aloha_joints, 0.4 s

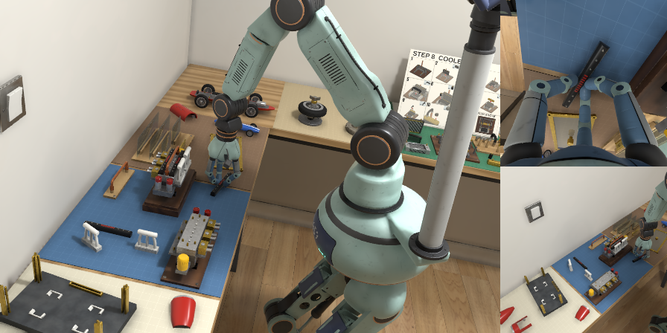R joints 39 32 122 16 20 -19, 294 -260 18, 0 0 -100, 82 -57 0, 8, tips 0 -19 146, 8 6 144, -4 6 145. Torso joints 270. Base. Camera 589 962 851, -25 -81 -52, -97 21 14
[0.677, 0.558, 2.137, 0.271, 0.343, -0.324, 0.06, 0.000, -0.019, 0.146, 0.008, 0.006, 0.144, -0.004, 0.006, 0.145, 0.270, 0.000, 0.000, 0.000]

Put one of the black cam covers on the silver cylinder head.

[0.656, 0.386, 2.161, 0.190, 0.482, -0.233, 0.00, 0.000, -0.008, 0.141, 0.002, 0.001, 0.140, 0.003, -0.002, 0.139, 0.270, 0.000, 0.000, 0.000]
